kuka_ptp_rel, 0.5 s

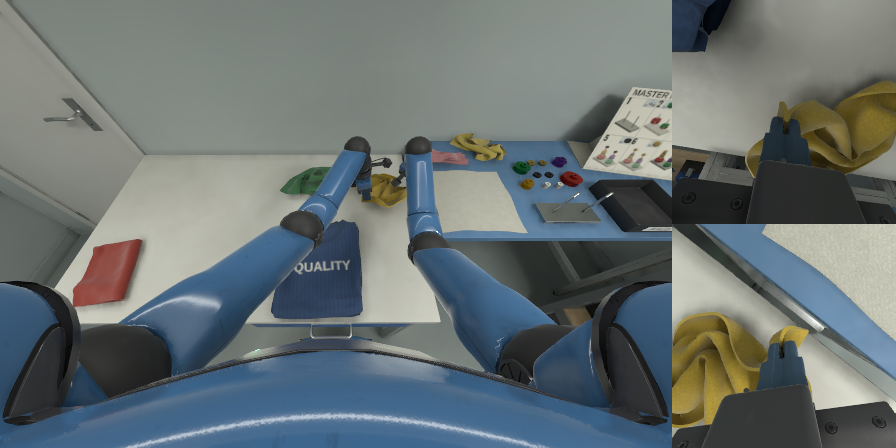R joints 3 40 67 -13 -91 37, 711 -300 908, 25 -23 -94, -67 -74 1, 3. L joints -26 53 43 12 -89 119, 649 -117 908, 1 -24 -97, 100 3 0, 4. Torso joints 653. Base. Head 0 57. Camera 100 0 1566, 54 0 -84, 0 -100 0

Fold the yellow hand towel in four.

R: PTP_REL {A1 0.01, A2 -0.14, A3 0.57, A4 0.00, A5 -0.40, A6 -0.10}
R: GRIP(0.0)
L: PTP_REL {A1 -0.01, A2 -0.29, A3 0.96, A4 -0.01, A5 -0.64, A6 0.15}
L: GRIP(1.0)
SET_torso({t1 47.0})
